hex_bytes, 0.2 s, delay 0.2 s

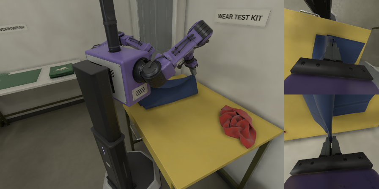R 368 504 1067, 40 90 19, -43 0 90, 9. L -42 467 928, -28 95 -13, -43 0 90, 3. Base. Camera 1502, -4 53 85, 100 8 0

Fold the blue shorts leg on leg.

7FA7C17FC80A7FD823EFD7F07E57FA7F17FF829FC5800800800
